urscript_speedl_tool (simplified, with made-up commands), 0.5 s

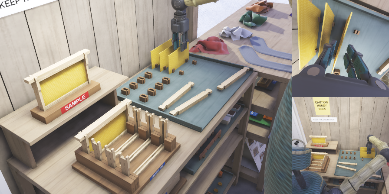R 148 625 1436, 1 100 0, 80 0 -59, 34. Base. Camera 1614, -3 55 84, 100 5 0

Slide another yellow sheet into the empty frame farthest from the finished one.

speedl(in_tool([0.000, 0.001, 0.031, 0.00, 0.00, -0.01]), a=5)
rq_move(178)
set_base([0.000, 0.000, 0.000])
